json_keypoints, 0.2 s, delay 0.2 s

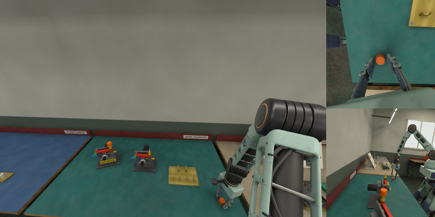R 399 -113 30, 0 0 -100, 91 42 0, 44. Base. Camera 10 153 769, 88 18 -44, 20 -98 0
{"arm": {"points": [398.6, -113.4, 149.7, 369.9, -126.8, 29.6, 427.7, -99.9, 29.7]}, "base": [0.0, 0.0, 0.000]}

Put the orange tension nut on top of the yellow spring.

{"arm": {"points": [398.2, -113.3, 149.6, 381.9, -121.0, 29.5, 415.2, -105.5, 29.6]}, "base": [0.0, 0.3, 0.001]}
